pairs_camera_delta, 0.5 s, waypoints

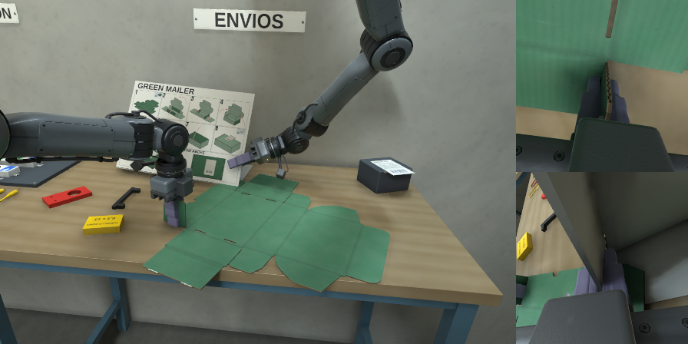R -79 -25 1022, -93 35 9, 14 12 98, 7. L -199 115 794, -2 92 39, -45 34 -83, 7. Base. Camera 435, 3 -92 -38

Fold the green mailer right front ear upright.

R: position x=+12 y=-3 z=+10 rotation rx=+1.5 ry=+0.2 rz=-0.7 grip=-7 | L: position x=-10 y=+0 z=+3 rotation rx=-0.6 ry=+0.7 rz=+0.8 grip=-6 | base forward=+0 left=+0 turn_left=+0.0
